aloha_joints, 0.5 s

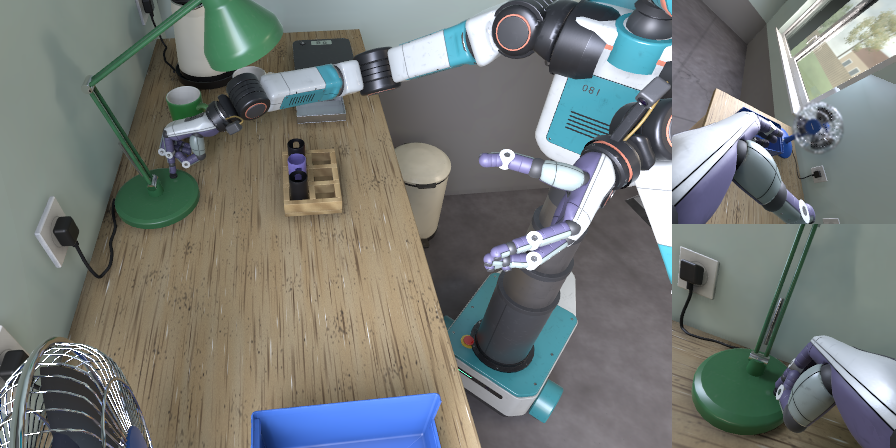R joints 7 56 14 81 30 -43 50, 539 -673 40, 49 -4 -87, 56 -75 35, 0, tips 21 45 80, 18 50 119, 6 37 88, -9 32 78, -19 32 71. L joints 57 19 -37 131 16 -92 143, 533 -14 340, 57 -82 -6, -75 -55 36, 93, tips 15 10 122, 21 -103 119, 4 -105 123, -13 -106 119, -28 -102 98. Torso joints 411. Camera 940 94 725, -53 -43 -73, -63 77 0
[0.998, 0.333, -0.646, 2.292, 0.287, -1.600, 2.500, 1.00, 0.015, 0.010, 0.122, 0.021, -0.103, 0.119, 0.004, -0.105, 0.123, -0.013, -0.106, 0.119, -0.028, -0.102, 0.098, 0.126, 0.981, 0.245, 1.408, 0.516, -0.750, 0.866, 0.00, 0.021, 0.045, 0.080, 0.018, 0.050, 0.119, 0.006, 0.037, 0.088, -0.009, 0.032, 0.078, -0.019, 0.032, 0.071, 0.411]

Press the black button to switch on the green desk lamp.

[0.999, 0.329, -0.649, 2.289, 0.284, -1.599, 2.500, 1.00, 0.015, 0.010, 0.122, 0.021, -0.103, 0.119, 0.004, -0.105, 0.123, -0.013, -0.106, 0.119, -0.028, -0.101, 0.098, 0.133, 0.955, 0.228, 1.376, 0.492, -0.712, 0.866, 0.00, 0.021, 0.045, 0.081, 0.017, 0.050, 0.119, 0.007, 0.037, 0.087, -0.009, 0.031, 0.078, -0.019, 0.032, 0.071, 0.411]
